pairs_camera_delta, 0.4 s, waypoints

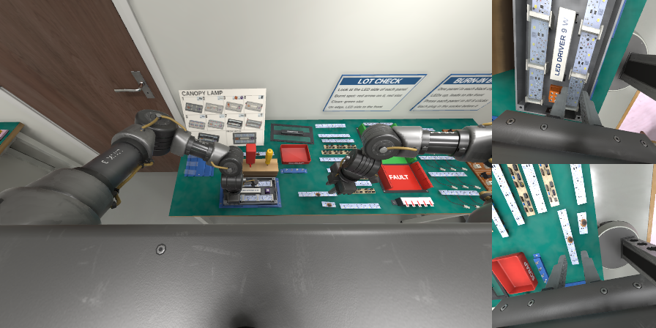R 350 97 678, 0 48 88, 1 88 -48, 27. L -48 154 763, 0 48 88, 1 88 -48, 24. Base. Camera 782, 0 -48 -88

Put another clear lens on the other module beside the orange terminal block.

R: position x=+0 y=+0 z=+0 | L: position x=+0 y=+3 z=+5 rotation rx=+0.1 ry=+0.1 rz=+0.0 grip=-4 | base forward=+0 left=+0 turn_left=+0.0
